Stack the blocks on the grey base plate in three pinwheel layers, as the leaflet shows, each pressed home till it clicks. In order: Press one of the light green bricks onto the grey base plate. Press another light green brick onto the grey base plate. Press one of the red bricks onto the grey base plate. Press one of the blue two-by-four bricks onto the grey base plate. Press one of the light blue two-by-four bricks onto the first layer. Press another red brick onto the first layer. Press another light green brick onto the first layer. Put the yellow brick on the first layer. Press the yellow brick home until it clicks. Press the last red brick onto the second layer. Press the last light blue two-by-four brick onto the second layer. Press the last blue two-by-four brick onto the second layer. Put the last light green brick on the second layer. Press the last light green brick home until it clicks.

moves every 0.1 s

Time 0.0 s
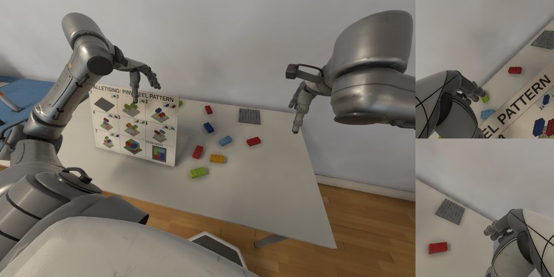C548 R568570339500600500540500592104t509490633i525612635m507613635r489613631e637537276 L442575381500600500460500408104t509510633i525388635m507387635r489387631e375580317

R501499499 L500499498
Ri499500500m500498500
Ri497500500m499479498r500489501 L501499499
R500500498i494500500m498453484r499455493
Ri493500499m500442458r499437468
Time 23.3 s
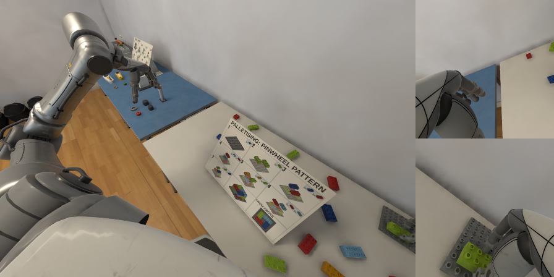C548 R687659277501600501574499567014t515530634i517571636m507548568r489547560e652554191 L442575381500600500460500408104t509510633i525388635m507387635r489387631e375580318

R502501499t506538484
R499503501t506538484
R499507501t506538484
R499510501t506538484e501507505
R499512500t506538484
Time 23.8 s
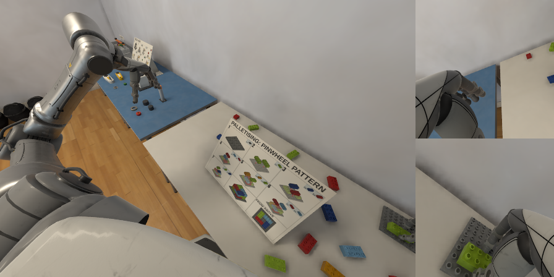C548 R688659277501600501574498567014t515529634i517570635m507548568r489547560e653555192 L442575381500600500460500408104t509510633i525388635m507387635r489387631e376580318

R498514501t506539484
Rt504539483i506463482
Rt504539484
Rt504539484
Rt504539484
R498510499t503531489i504471488
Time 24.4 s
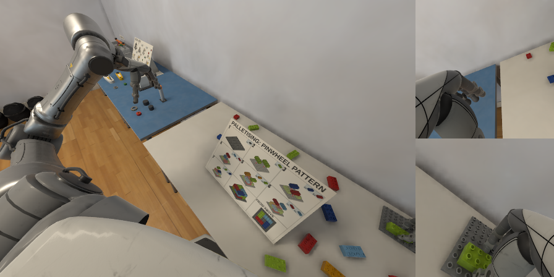C548 R688660277502600501574498567014t515529634i517569635m507548568r489547560e653556193 L442575382500600500460500408104t509510633i525388635m507387635r489387631e376580318

R498505499t501511498i501490498
R498500500t500499500i499500500
R499498499
Rt500499500i499500500
R500498498i499500500
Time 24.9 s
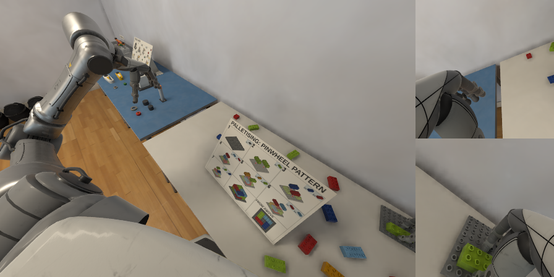C548 R687660277501600501574499567018t515526634i519571636m507548568r489547560e652555191 L441575381500600500460500408104t509510633i525388635m507387635r489387631e375580317

Rt500498499i499502499
R500498499t499494499i498507499m500499504r500499503
R499496500t499491499i498513499m500499506r500497506
R499489500t499493500i499510500m500500506r500497507
R498479503500499500500t500497501i500505501m500500507r500498507
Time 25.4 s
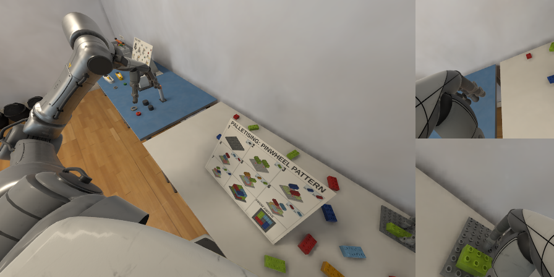C548 R687658277501600501574499567031t513518633i516583635m507547573r489544566e652554191 L441575381500600500460500408104t509510633i525388635m507387635r489387631e375580317

R495468513499495500500m500500506
R492462524499492500500i500499500m500499505r500500503
R491465527499492500500t500501500
R493473522500493501500m500500501r500500501
R495484513
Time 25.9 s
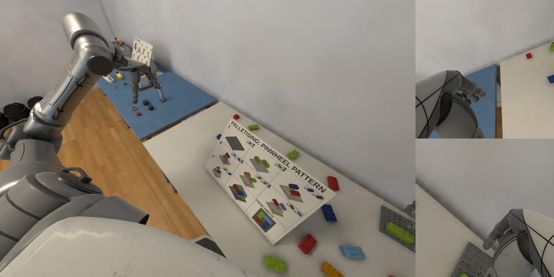C548 R684642287501600500566500575031t513518634i516583635m507547580r489544571e652545194 L442575381500600500460500408104t509510633i525388635m507387635r489387631e375580317

R498494504500498500500
hold
R500500499
hold
hold
B501504503
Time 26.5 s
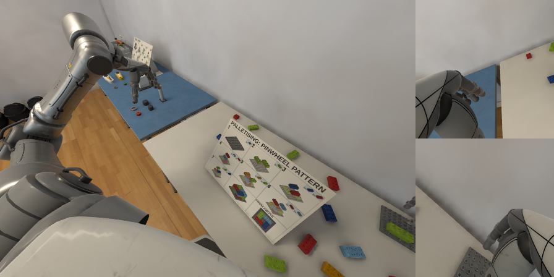C548 R684641288501600500565500576031t513518634i516583635m507547580r489544571e652544194 L441575381500600500460500408104t509510633i525388635m507387635r489387631e375580317

B503514512
B505528524
B507542536
B508554545
B509560550
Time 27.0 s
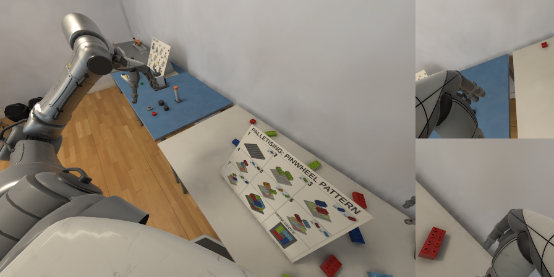C548 R683641289500600500565500576031t513518634i516583635m507547580r489544571e651544195 L441575381500600500460500408104t509510633i525388635m507387635r489387631e374580317

B509562552
B509558550
B508550543
B507539533
B504525522
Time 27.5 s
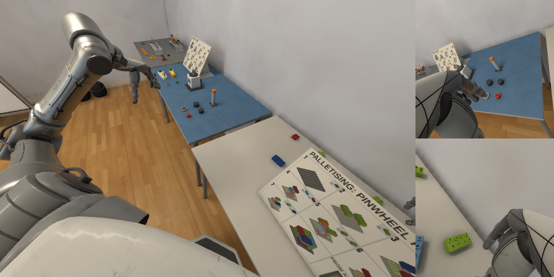C548 R684641288501600499565500576031t513518634i516583635m507547580r489544571e654544193 L442575381500600500460500408104t509510633i525388635m507387635r489387631e376580316

hold
hold
hold
hold
hold
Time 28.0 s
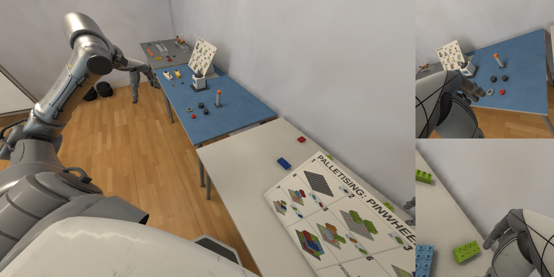C548 R683642289500600500565500576031t513518634i516583635m507547580r489544571e652545195 L441575381500600500460500408104t509510633i525388635m507387635r489387631e374580318

hold
hold
hold
hold
hold
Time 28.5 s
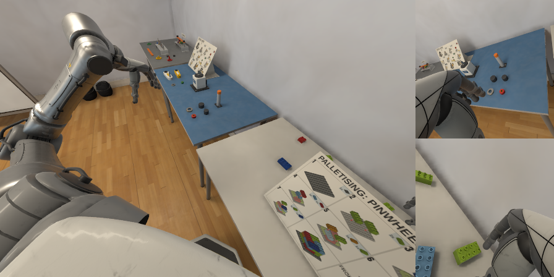C548 R684641288501600500565500576031t513518634i516583635m507547580r489544571e652545194 L441575381500600500460500408104t509510633i525388635m507387635r489387631e375580318

R496499512500497500500
R493499526500494500500
R489499542500491500500
R488499551500489500500
R486498556500487500500
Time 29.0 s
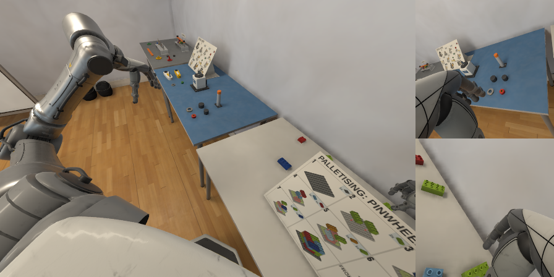C548 R680641304500600500556500583031t513518634i516583635m507547580r489544571e655550204 L442575381500600500460500408104t509510633i525388635m507387635r489387631e375580317

R486498557500487499500
R485498556501487499500
R484498556501488500500e499510547
R483498555501488500500
R483498555500487499500
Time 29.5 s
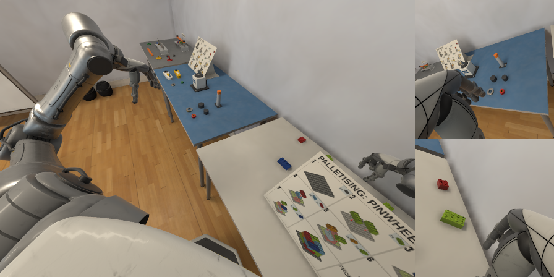C548 R673641333500600500536500593031t513518634i516583635m507547580r489544571e655557227 L441575381500600500460500408104t509510633i525388635m507387635r489387631e375580317

R483500554500487499500
R483503554501488499500
R485514549501488500500
R487524542501488500500
R491526529501491499500
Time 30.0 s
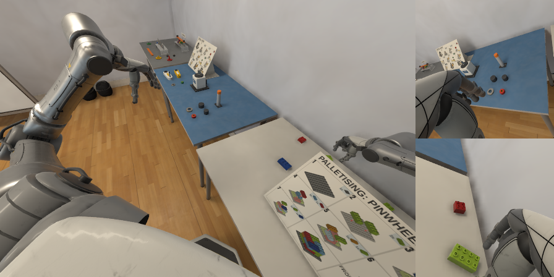C548 R665647359500600500513500599031t513518634i516583635m507547580r489544571e648563253 L441575381500600500460500408104t509510633i525388635m507387635r489387631e375580317

R494521517500495499500
R498512506
hold
hold
R500499498501500500500
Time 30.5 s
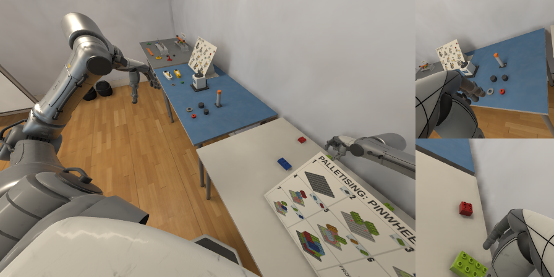C548 R663653364500600500509500600031t513518634i516583635m507547580r489544571e645567259 L441575381500600500460500408104t509510633i525388635m507387635r489387631e375580317

hold
hold
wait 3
R500499498
hold
hold
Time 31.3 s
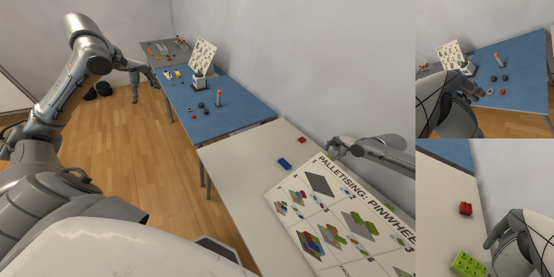C548 R663653364500600500509500600031t513518634i516583635m507547580r489544571e645567259 L441575381500600500460500408104t509510633i525388635m507387635r489387631e375580317

hold
R499504498t501503500i500497500
R499509498500501500500t500505499i500496500
R499515498t501517497i501484497m500500498r500500498
R500516498500501500500t500501500i500499500m500500501r500500501e494509507
R500513498t500508499i501492499m500500499r500500499
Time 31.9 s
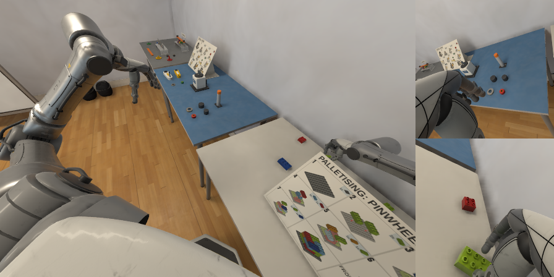C548 R663658363500600500510500600014t515529633i517572634m507547579r489544570e644571260 L441575381500600500460500408104t509510633i525388635m507387635r489387631e375580317

R500508499t499493502i499507502m500500501r500500501
R499504499t499495501
Rt499493501i499507501
Rt500497500i500502500
hold
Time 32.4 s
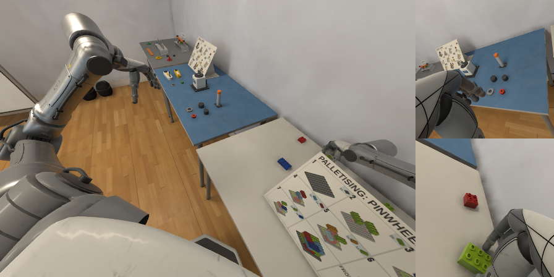C548 R663661363500600500510500600026t514522634i516580636m507547580r489544571e643572261 L441575381500600500460500408104t509510633i525388635m507387635r489387631e375580317

Rt501504500i500497500
Rt501507500i500494500
Rt502510500i500491500
Rt502511500i500489500
Rt501507500
Rt501513496i502486496m500500499r500500499
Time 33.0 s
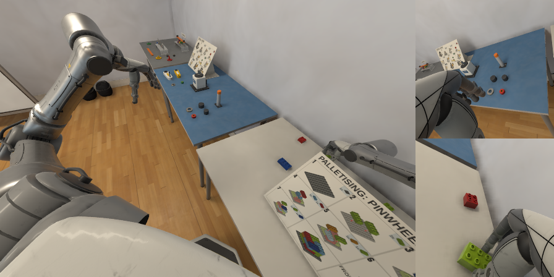C548 R663661363500600500510500600015t515529635i516573637m507547580r489544571e643572261 L441575381500600500460500408104t509510633i525388635m507387635r489387631e375580317

Rt503527490i505472489m500500497r500500497
Rt504538483i507463482m500500496
R499498498t504538484r500500497
R499490496500501500500t505540483i506462482m500500497r500500497
R498481491500502500500t505539483m500500497r500500497
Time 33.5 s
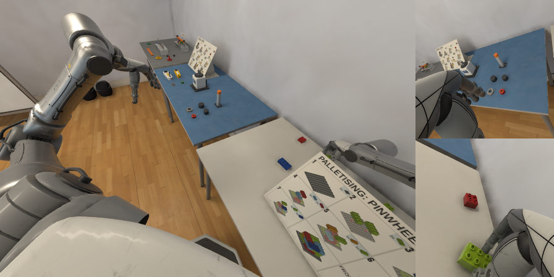C548 R663660363500600500510500599013t515530634i516571635m507547576r489544567e644571260 L441575381500600500460500408104t509510633i525388635m507387635r489387631e375580317

R495471479500505500500t505540482m500500497r500500497
R493466466500507500500t504539483m500500497r500501497
R492464456500509500500t504539483m500500497r500501497
R493468453500510501500t504539483m500500497r500501497
R502476452500512501500t504539483m500500497r500501498
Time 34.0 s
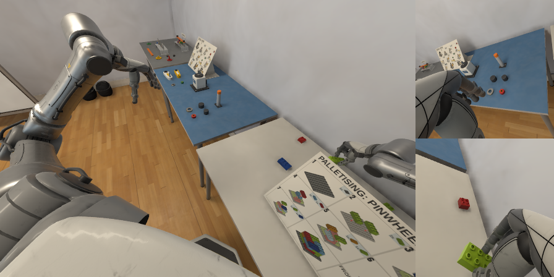C548 R660644347501600500523500597013t515530634i516571635m507547571r489545562e653562238 L441575381500600500460500408104t509510633i525388635m507387635r489387631e375580317

R512485453500512501500t504539483m500501498
R518494459500510501500t504539483m500501498r500501499
R517498468499507501500t504539483m500501499r499501499
R510500481499504501500t504539483
Rt504539483
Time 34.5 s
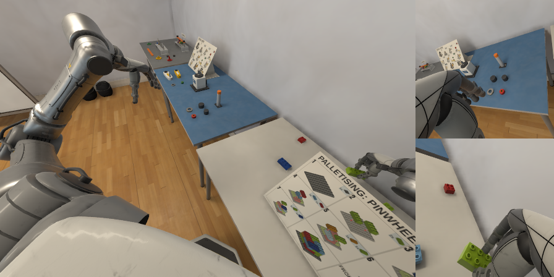C548 R667640329500600500538500592013t515530634i516571635m507548568r489546560e655557222 L441575381500600500460500408104t509510633i525388635m507387635r489387631e375580317

R500499499t504539483
Rt504539483
R500499499t504539483 B500500499
Rt504539483 B500496492
Rt504539483 B501489480
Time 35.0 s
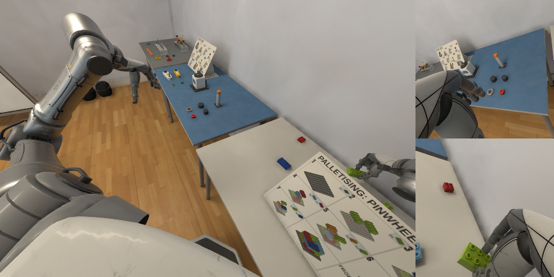C548 R667640329500600500538500592013t515530634i516571635m507548568r488546560e656557222 L442575381500600500460500408104t509510633i525388635m507387635r489387631e376580317

Rt504539483 B502480465
Rt504539483 B503472450
Rt504539483 B502465439
Rt503539483 B502461430
R500499498501500500500t503539483 B502458425
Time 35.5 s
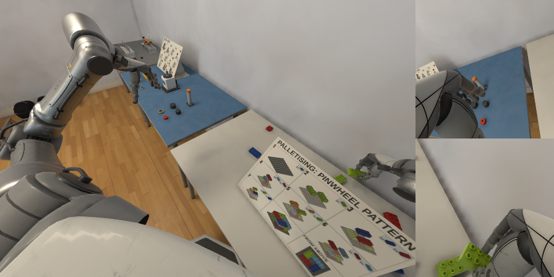C548 R667640328500600499538500592013t515530634i516571635m507548568r488546560e655557221 L442575381500600500460500408104t509510633i525388635m507387635r489387631e375580317

Rt503539483 B502457422
Rt503539483 B502458425
R499499499t503539483 B502462430
Rt503539483 B502466438
Rt503539483 B502472449
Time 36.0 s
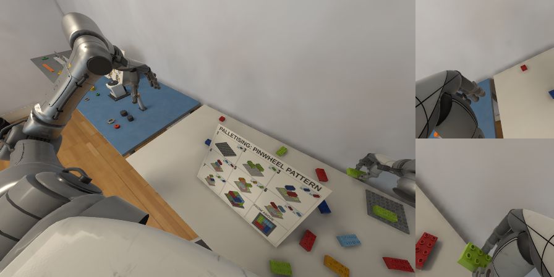C548 R667641329500600500538500592013t515530634i516571635m507548568r488546560e654557222 L441575381499600500460500408104t509510633i525388635m507387635r489387631e374580317

Rt503539483 B502480463
Rt503539483 B501489479
Rt503539483
Rt503539483
Rt503539483
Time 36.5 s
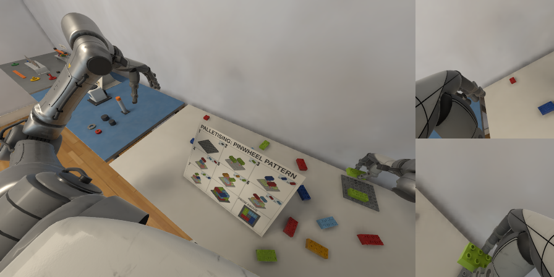C548 R667640329500600500538500592013t515530634i516571635m507548568r488546560e655557222 L441575381500600500460500408104t509510633i525388635m507387635r489387631e375580317

Rt503539483
Rt503539483
Rt503539483
Rt503539483
Rt503539483
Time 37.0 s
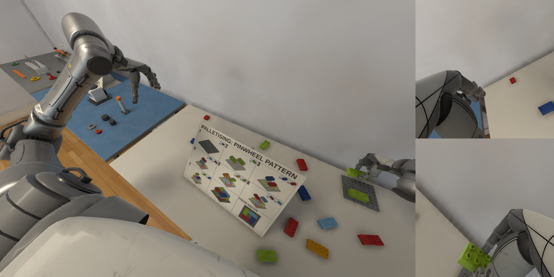C548 R667640329500600500538500592013t515530634i516571635m507548568r488546560e655557222 L441575381500600500460500408104t509510633i525388635m507387635r489387631e375580317

Rt503539483
Rt502539483
R501500499t502539483
R508502496500502500500t502539483
R516506493500504500500t502539483
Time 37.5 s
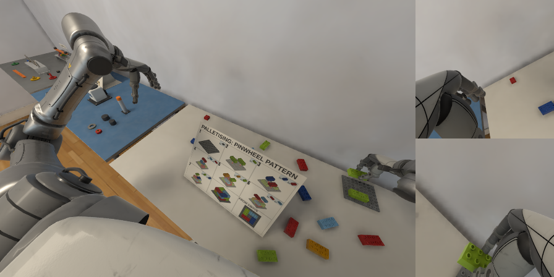C548 R669641328500600500540500592013t515530634i516571635m507548568r488546560e655557222 L441575381500600500460500408104t509510633i525388635m507387635r489387631e375580317

R529511488500507500500t502539483
R538515485500510500500t502539483
R540517484500510500500t502539483
R534517486501509500500t502539483
R522515491t502539483
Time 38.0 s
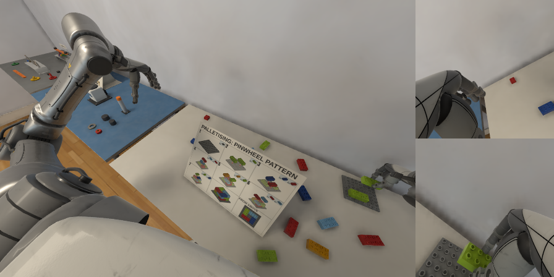C548 R687649321499600500553500585013t515530634i516571635m507548568r488546560e655561221 L441575381500600500460500408104t509510633i525388635m507387635r489387631e375580317

R510512495500503499500t502539483
R502507498t502539483
Rt502539483
Rt502539483
Rt502539483
Rt502539483
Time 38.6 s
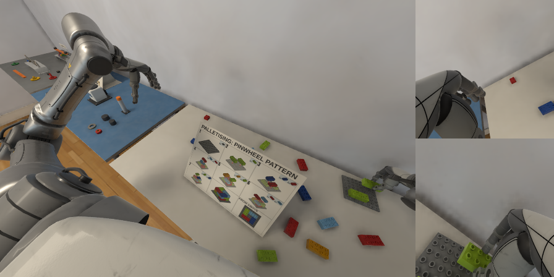C548 R688652321500600500554500584013t515530634i516571635m507548568r488546560e655564221 L441575381500600500460500408104t509510633i525388635m507387635r489387631e375580317

R497504502501495500500t502539483
R495510504501491500500t502539483
R496513504500493500500t502539483
R498511502500497500500t501539483
R499507499t501539483
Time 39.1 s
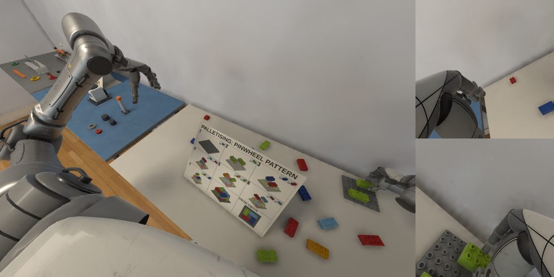C548 R687657322500600500547500588013t515530634i516571635m507548568r488546560e654566223 L441575381500600500460500408104t509510633i525388635m507387635r489387631e375580317

R499504498t501539483
R500503500t501539483
R501503501t501539483
R499501501t501539483
R497500499t501539483
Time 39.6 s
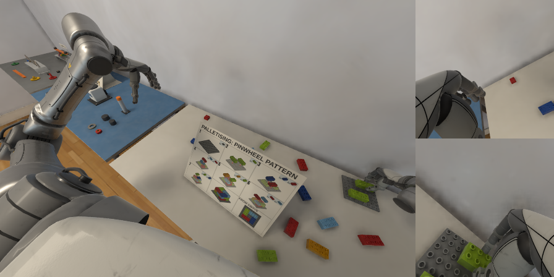C548 R687659323500600500547500588013t515530634i516571635m507548568r488546560e654568224 L441575381500600500460500408104t509510633i525388635m507387635r489387631e375580317

R497501497t501539483
R499501496t501539483
R501501496t501539483
R502501497t501539483
R501502499t501539483
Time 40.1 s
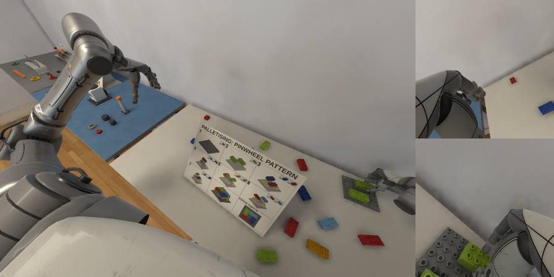C548 R687659322500600501547500588013t515530634i516571635m507548568r488546560e654568223 L441575381500600500460500408104t509510633i525388635m507387635r489387631e375580317

R500503500t501539483
R499507500t501539483
R499510500t501539483
R499513500t501539483e498506506
R499515500t501539483
